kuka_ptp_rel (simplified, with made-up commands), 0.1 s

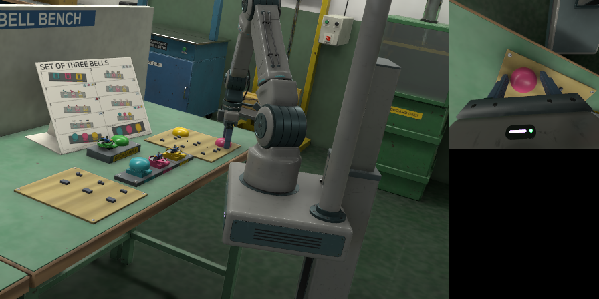R joints 67 36 -10 113 11 32 -89, 182 -452 15, 0 0 -100, -9 100 0, 68. Torso joints 482. Base. Camera 225 1330 595, -2 -95 -32, -99 -3 15

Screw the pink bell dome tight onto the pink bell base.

PTP_REL {A1 -0.01, A2 -0.10, A3 -0.04, A4 -0.04, A5 -0.03, A6 0.15, A7 0.01}
